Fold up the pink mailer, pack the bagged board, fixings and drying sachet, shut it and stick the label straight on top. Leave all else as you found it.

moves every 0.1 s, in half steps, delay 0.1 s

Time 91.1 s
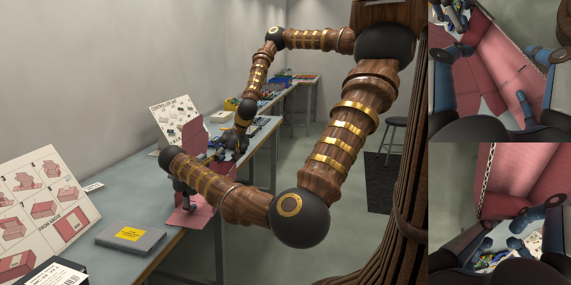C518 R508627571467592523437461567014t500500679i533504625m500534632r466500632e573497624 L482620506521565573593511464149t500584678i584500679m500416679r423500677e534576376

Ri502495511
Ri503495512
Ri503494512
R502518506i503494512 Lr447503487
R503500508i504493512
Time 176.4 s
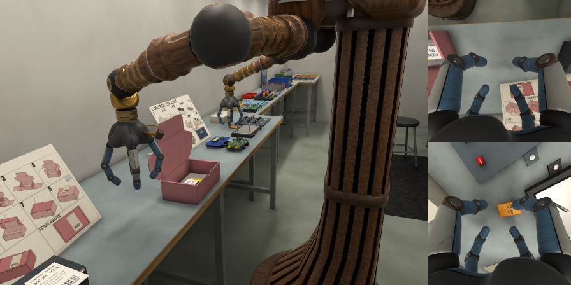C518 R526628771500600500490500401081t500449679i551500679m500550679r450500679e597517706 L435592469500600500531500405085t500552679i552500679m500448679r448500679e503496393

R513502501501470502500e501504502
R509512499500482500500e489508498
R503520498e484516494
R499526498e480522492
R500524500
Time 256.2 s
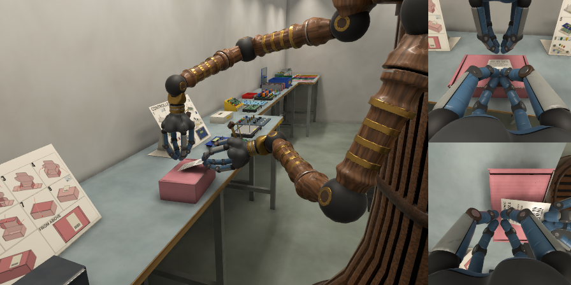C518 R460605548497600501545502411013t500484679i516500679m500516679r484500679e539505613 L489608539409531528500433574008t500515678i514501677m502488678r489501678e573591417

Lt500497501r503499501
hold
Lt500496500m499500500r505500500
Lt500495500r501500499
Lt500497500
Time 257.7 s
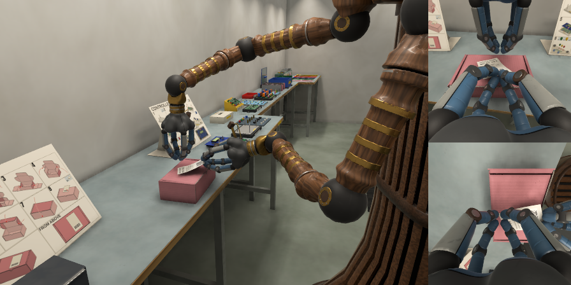C518 R460605548497600501545502411013t500484679i516500679m500516679r484500679e539505613 L489608539409531528500433574002t500508679i517500678m501487679r492501679e573591417

Lt500496498m499508496r508499496
Lt500496498
Lt500499500i501500501m499499500r502500499
L502498496500506500500m498500500r504500498e503500491
L501498494500514500500t500496497i496499498m498505497r509501495e502500474
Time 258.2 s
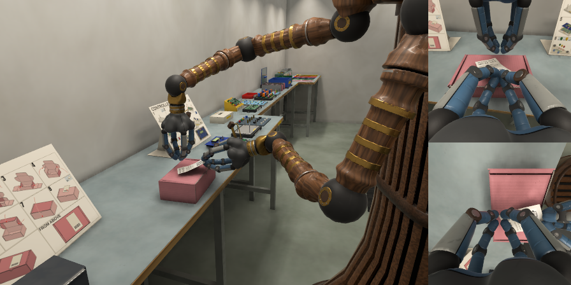C518 R460605548497600501545502411013t500484679i516500679m500516679r484500679e539505613 L489608540409531529500433574003t500510679i515501678m502488679r490499680e574591416

L500498493500518500500t500493496i493499496m499509495r512501493
L503498493501520502500i492499496r513501493
L501498494500514500500t500494497i495500497m499507497r511501494
Lt500495497i497500498m499505497r509501495
L502498499i496500498
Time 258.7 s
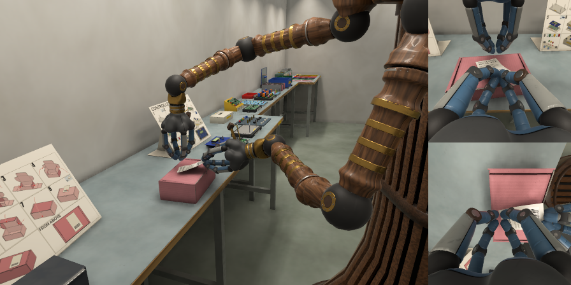C518 R460605548497600501545502411013t500484679i516500679m500516679r484500679e539505613 L489608539414531541511433573001t500509679i514500678m501488678r490499680e571590408

hold
L501498497500502500500t500495498i496500498
L498498497500506500500
L495498496500508500500
L496498498500510500500e463480477
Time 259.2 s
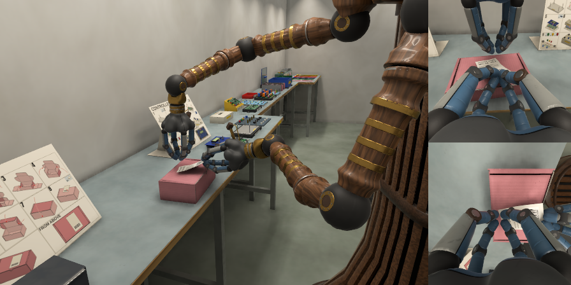C518 R460605548497600501545502411013t500484679i516500679m500516679r484500679e539505613 L488608539416532543513433573002t500509679i514500678m502488678r490498680e569589406

L496498498500512500500e450472471
L494498499500514500500m498506497r510502495e449470469
L494498499500514500500
L495496496500514500500t500495497
L496498498502514499500e464474474
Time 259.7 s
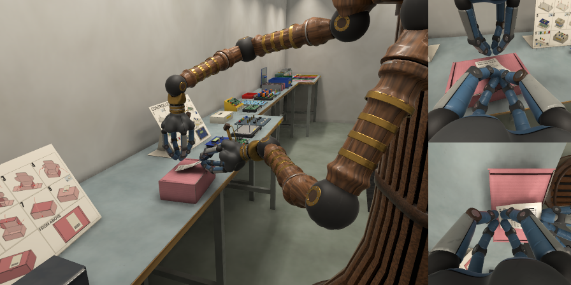C518 R460605548497600501545502411013t500484679i516500679m500516679r484500679e539505613 L487608539421531553521433571001t500509679i514500678m501488678r490498680e558582398

L495498496502514499500t500496497i497500498m499505498r509502495e456468477
L496498498500512500500t500497498i498500499m499504498r508502496e455466479
L496498498500510500500e458468484
Lt500496498e470476491
L501498497500504500500
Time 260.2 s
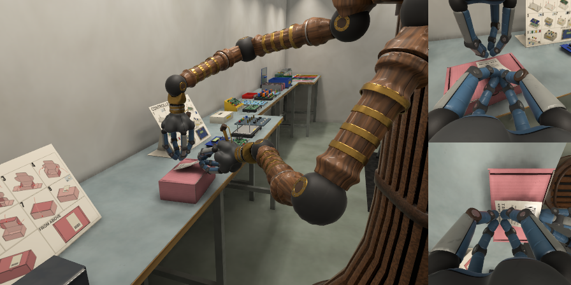C518 R460605548497600501545502411013t500484679i516500679m500516679r484500679e539505613 L485608539427531561529433568002t500510679i514500678m502488678r489499680e548574393

hold
L502498499500500500500
hold
hold
R503506498 L502498496500502500500
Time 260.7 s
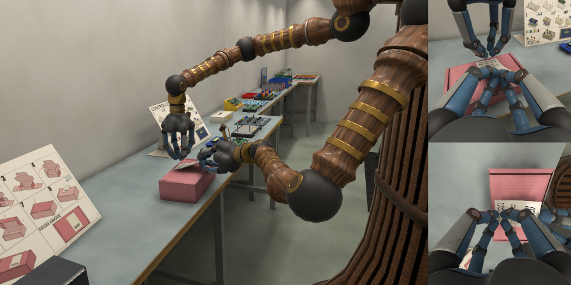C518 R460605548497600501545502411013t500484679i516500679m500516679r484500679e539505613 L485608540428531562529433568002t500510679i514500678m502488678r489499681e547574393

R505518497 L502498496500506500500
R506528498 L501498497500508500500
R506530498 L499498496500508500500
R504520499
hold
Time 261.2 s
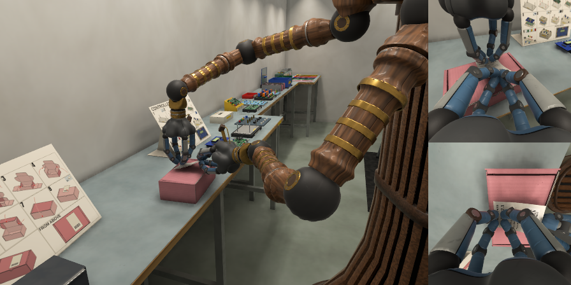C518 R461612548497600501545502411013t500484679i516500679m500516679r484500679e539509612 L485608539431532566533433567002t500510679i514500678m502488678r489499681e545571390

R503498498
hold
hold
R502504499
R503510498
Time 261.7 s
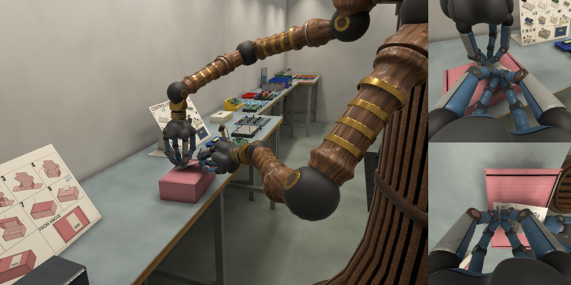C518 R461612548497600501545502411013t500484679i516500679m500516679r484500679e539510612 L485608539432532566533433566002t500510679i514500678m502488678r489499681e545571390

R503514498
R502516496
R502514499
hold
hold
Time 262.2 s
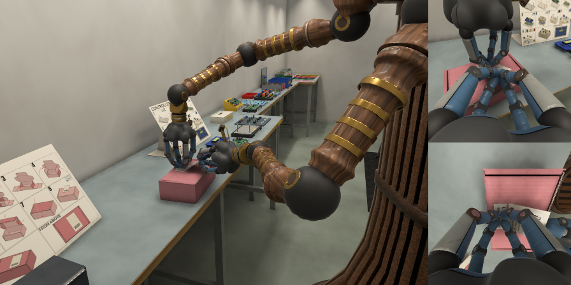C518 R461614548497600501545502411012t500484679i515500679m500516679r484500678e539511612 L486608539432532566533433567003t500510679i514500678m502488678r489499681e545571390

R503514498
R503516498 Li497500498m498505497r509501495
Rr500501501 Li497500499m498505498
Ri501500501
Lr508502496
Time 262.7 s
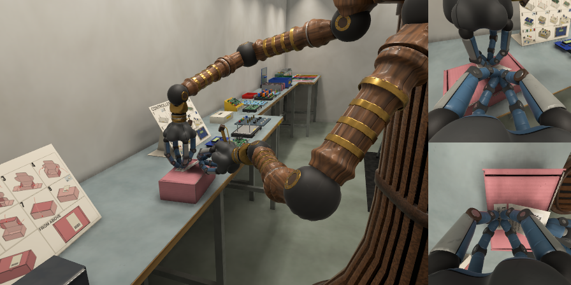C518 R461614548497600501545503411012t500484679i515500679m500516679r484500679e539511612 L486608539432532566533433566002t500509679i514500678m502488678r490498680e545571390

Rt500499501i502500501m499501501r499501501
R503518498 Li497500498m498505497r509502495
L503498498t500495498i496500498m498506497r510501495
Rt500498501i502499501 L506498498t500494497i495500497m498507496r511501494
Li495500497r512502494
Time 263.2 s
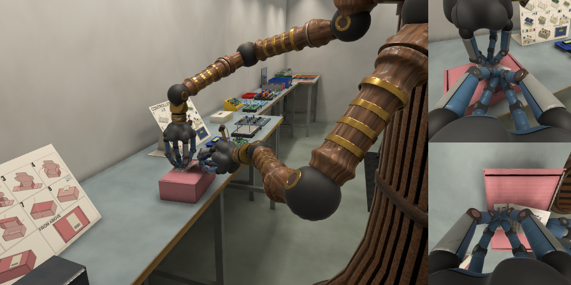C518 R461614548497600501545503411011t500485679i515500679m500516679r485500679e539511612 L486608539432532566533433566002t500509679i514500678m502488679r490498680e545571390

Rr498501501 Li496500498r511502494
R502498499500500500500 L502500499t500497498i498500499m498505497r508502496
L499500498r508501496
Lt500497498i498501499
R503500498i500501500 Lr507501496
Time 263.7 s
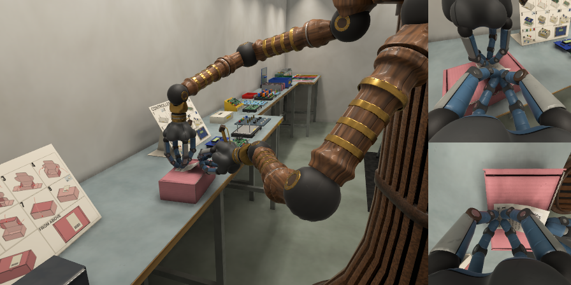C518 R461614548497600501545502411013t500484679i517500679m500516679r484501679e539511612 L486609539432532566533433566001t500509679i514499677m502489678r490498681e545571390

Lt500497498
Rr500499500 Lr507500496
Rt500500499 Li498500499m499503498
Ri499500500 L507500496t500497498
L513500491
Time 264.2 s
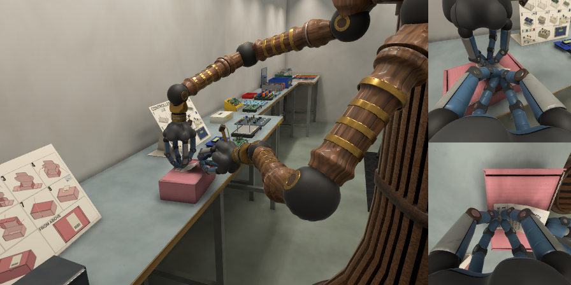C518 R461614548497600501545503411013t500483679i517500679m500516679r484500679e539511612 L486608539432532566533433567002t500510679i514500678m502488678r489498680e545571390

Rm500501500 L512498492
hold
hold
Rm501500500
Lt500498498r506500496
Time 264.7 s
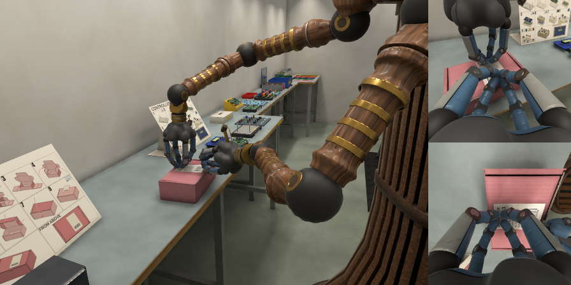C518 R461614548497600501545502411013t500484678i516500679m500516679r484500679e539511612 L488608538432532566533433567002t500510679i514500678m502488678r489498680e546571389

R502502499 L505500497500498500500
R502506496 L512500497500490500500t500500498m499502499r503499497
R502510496r500500499 L519502497500482500500t500505500i500500501m499497501r496499499
R503512498i501500500m499500500 L524504496500478500500t500507500i501500501m499496501r494499499
R503514498 L521504496499478498500t500507501i502500501m499494501r493499500
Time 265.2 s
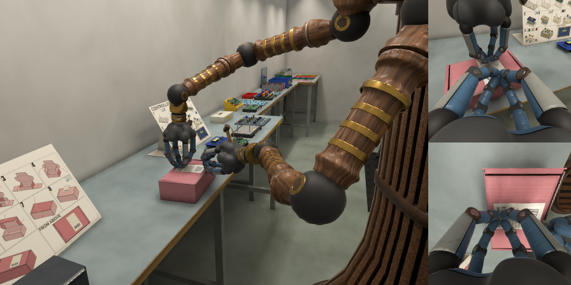C518 R461614548497600501545502411012t500484678i515499678m500515678r484499678e539512612 L490609538426532559527433569006t500513678i515501678m501487678r487498679e552577394

R502514499t500499501 L519504497499478498500t500505500i503500500r494500500
R502514499t500503499i496501498m500495498r504500498 L519504497500478500500t500505500i505500500m500495500r494501500e544536538
Rt500507496i489501494m500489494r511500494 L519504497500478500500t500503500m500496500r496501500e547534538
Rt500511494i482500490m500483490r517500490 L519504497499478498500t500504500i505500500m500495500r496501500e543528539
Rt500507496i487500493m500488493r512500493 L519506497499480498500i504500500r497501500e538524540
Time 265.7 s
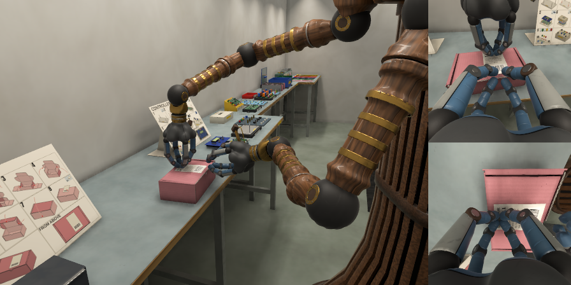C518 R461615549496600502545503411004t500487676i511500676m500511676r488500676e539512612 L495610536416533543511433574021t500521678i519501678m501480679r479498679e563585404

Rt500502499i494500497m500495497r505501497 L518510495499482498500t500504500i505500500m499495500r496501500e536522536
Rt500499501i498500500m500499500r501501500 L513514494499484498500i504500500r496501500
L510522493498488497500t500504500i505499500m499495500r496501500
Ri498501499 L507532493498492494500i504499500r496501500
Rt500501500 L504540492497496492500t500504500i505500500m500496500r496500500
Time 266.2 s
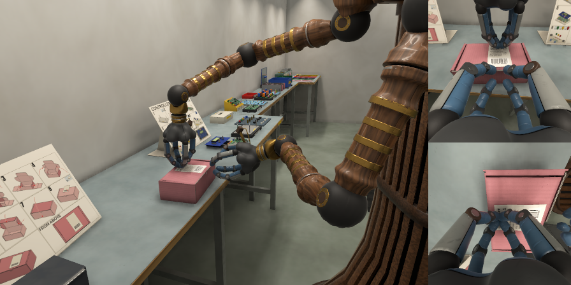C518 R461615549496600502545503411005t500487676i510499676m499511676r488499676e539512612 L499615535412537530498434575032t500526678i525500678m500474679r474500679e570589410

L502544492496498491500t500504500i505500500m500496500r496500500
L497542492498500489500t500504500i505500500m500495500r496500500
L492530498t500504501i505500501m500495501r495500501e505502504
R506510494 L488520501t500504501i504500501m500495501r495500501
R509508492 L487512502499500498500t500505500i504500500m500496500r495500500
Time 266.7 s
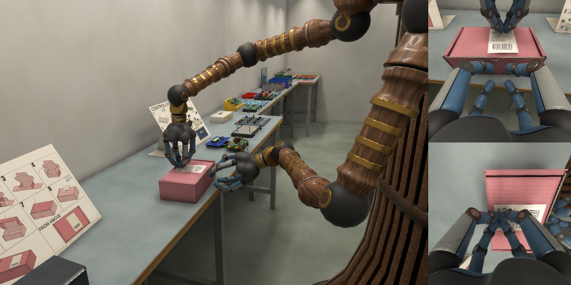C518 R461615549496600502545503411005t500487676i511499676m499511676r488499676e539512612 L497626534414543528493436577044t500532679i532500679m500468679r468500679e572590411

R517506489 L485506503t500503500i503500500
R530506487m501497498r503501498
R534506487t500502500i496501498m501496498r505501498 Lm500499500
R525506491t500503499i495501497m501495497r506501497 L501498497
Rt500504498i493501496m500493496r507500496 L501498497t500501500
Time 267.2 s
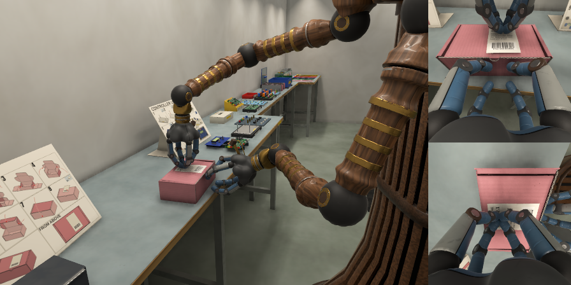C518 R466615546496600501545503411004t500487677i511499676m500511676r488500676e541512614 L495628535415544528492436577051t500535679i535500679m500465679r464500679e571590412

hold
Rt500502499i495500498m500495498r505500498
R508504497i496500498
R517506493 Lt500501501
R529508490t500502499i497501498m501497498r504501498
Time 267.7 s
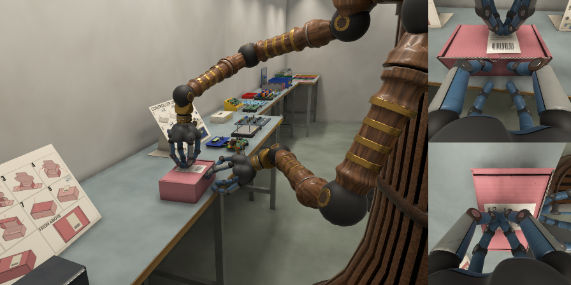C518 R467615546496600501545503411004t500487677i510499676m499510676r488499677e542512614 L495628535415544528492436577051t500535678i535500679m500465679r464500679e571590412

R537508487t500501499i499501499m501499499r502501498e506502506
R541508485t500501500i500501500m501500500r502501499
R542508484i499501500m501499500
R542506484t500503499i495501497m500495497r506501497
R542506487i494500496m500494496
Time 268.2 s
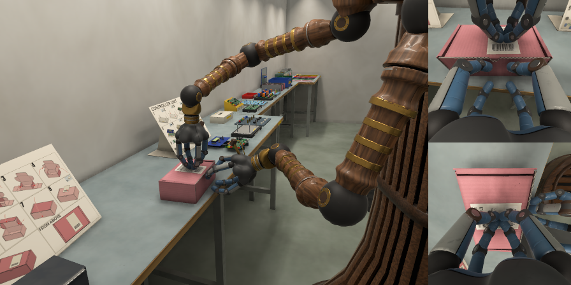C518 R476615543496600501545503411005t500487677i512500677m500512677r488499677e544512617 L495627535415544528492436577051t500535679i535500679m500465679r464500679e571590412

R536506489t500502499i496500498m500495498r504501498
R523504492m500497498 Lt500502501
Rt500501500
Ri497500499m500497499r503500499
Ri498500499m500497499r502500499
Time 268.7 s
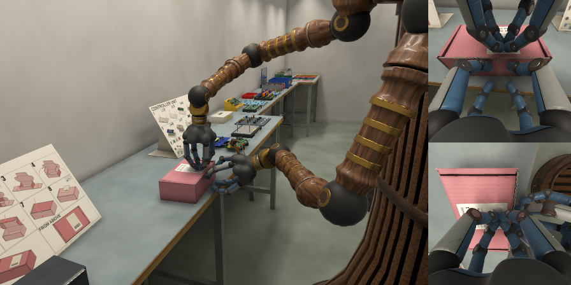C518 R481615542496600501545503411005t500488677i511500676m500512676r488500677e546513618 L495627535415544528492436577051t500535679i535500679m500465679r464500679e571590412

R505506497t500499500i499500499m500498499r501500499
R505510497t500499501i500501500m500499500
R504512499i501500500m500501500r500501500
Rt500501500i498500499m500498499r502501499 Lt500503500
Ri497500498m500497498r504500498
R505512497i497500499
Rt500501500
R505508497i497500499m500497499r503500499 L507494496t500504501i503500500m500497500r498500500
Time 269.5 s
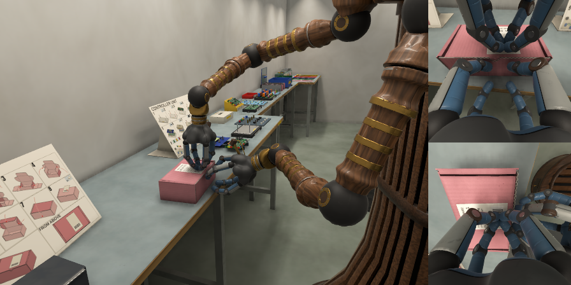C518 R481615542496600501545503411005t500488676i512500676m500512676r488500676e546513618 L495628535415544528492436577052t500536678i535500679m500465679r464500679e571590412

R505494497t500498501i501500500m500499500r500501500 L530478487t500505501
R505480497t500494502i506500502m500506502r494500502e497486502 L549462472i505500500m500495500r496500500
R504466499t500492502i509500502m500509502r491500502 L542446451499500496500r496500500
R504462499i507500502m500507502r493500502 L528434434497500492500t500502499i504500500m500496500r495500500
R504466502t500494501i508500501m500508501r492500501 L517430424496500491500i503500500m500497500
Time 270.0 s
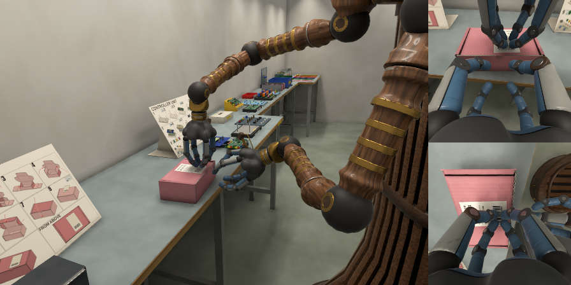C518 R481611542496600501545503411017t500481679i518500678m500518678r482500678e546510619 L503618527416546528491437577062t500541679i540500679m500460679r460500679e571589405

R506468508t500497500i504500500m500504500r496500500 L513430422496498491500t500502500i503500500m500497500r497500500e481476438
R510470515t500495500i506500500m500506500r494500500 L510430421496498491500t500503500i504500500m500496500r497500500e487478441
R513470520t500497500i503500500m500503500r497500500 L510428421495498489500t500504500i504500500m500496500r496500500e486476442
R514472522t500494500i506500500m500506500r494500500 L511428419495498489500t500504500i504500500m500496500r496500500e484474443
R514474524t500497500i503500500m500503500r497500500 L509438430496500491500e473468448
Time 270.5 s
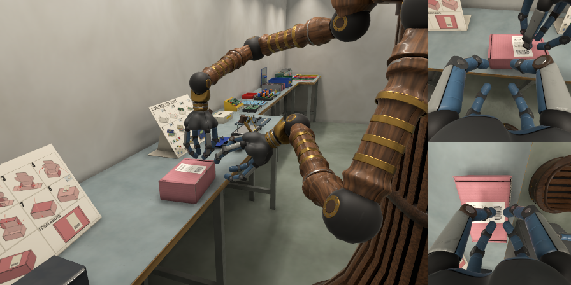C518 R484602546496600501545503411032t500474679i525500679m500525679r475500679e550504624 L507597503421555526485441579073t500546679i546500679m500454679r454500679e564581383

R515474526t500494500i506500500m500506500r494500500 L505466461e475476473
R516474528t500497500i504500500m500504500r496500500 L501488487
R517476529t500494500i506500500m500506500r494500500
R516476528t500497500i504500500m500504500r497500500
R516474528t500494500i506500500m500506500r494500500
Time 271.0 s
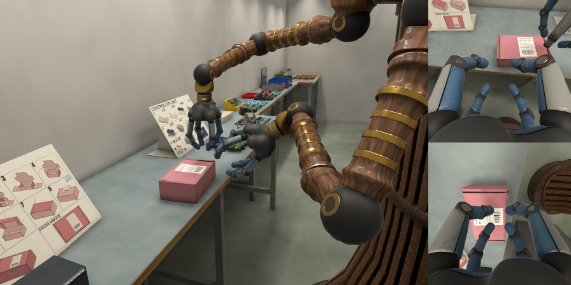C518 R487596554496600501545502411045t500468679i532500678m500532678r468500679e555500629 L508593499422557526484442580075t500547679i547500679m500453679r453500679e561577379

R518474527t500497500i504500500m500504500r496500500
R517474525t500495500i506500500m500506500r494500500e520478516
R515474526m500504500
R516474528t500495500i506500500m500506500r494500500
R516474528i503500500m500503500r496500500
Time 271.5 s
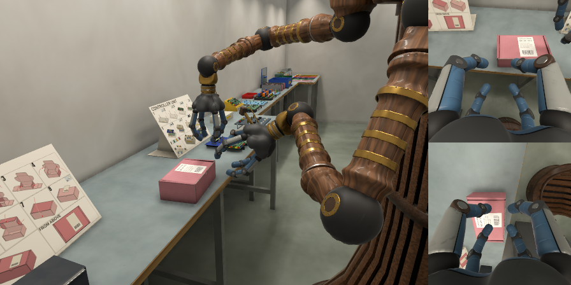C518 R492588563496600501545502411059t500461679i539500678m500539678r461500679e564494635 L508593499422557526484442580075t500547679i547500679m500453679r453500679e561578379

R516474528t500495500i505500500m500505500r494500500
R518476527r496500500
R517476525t500495500i506500500m500506500r495500500
R513476523t500496500
R508486512
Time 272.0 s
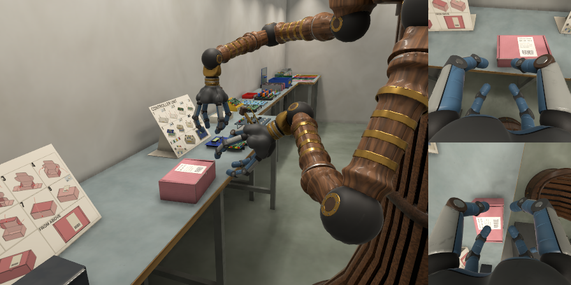C518 R495582570496600501545502411071t500455679i545500678m500545678r455500679e571491639 L508593499422557526484442580075t500547679i547500679m500453679r453500679e561578379

hold
hold
hold
R503498498
hold
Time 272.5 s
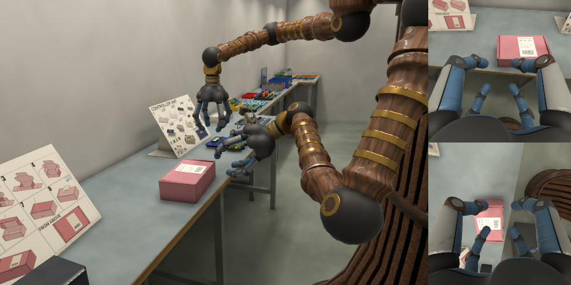C518 R496582571497600501545502411075t500453679i547500678m500547679r453500679e573490640 L507593499422557526484442580075t500547679i547500679m500453679r453500679e561578379

hold
hold
hold
hold
hold
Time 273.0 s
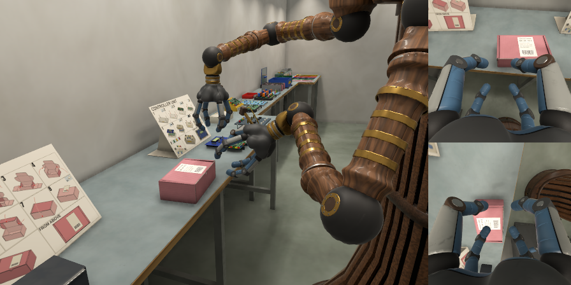C518 R496581571497600501545502411075t500453679i547500678m500547679r453500679e573490640 L508593499422557526484442580075t500547679i547500679m500453679r453500679e561578379

done
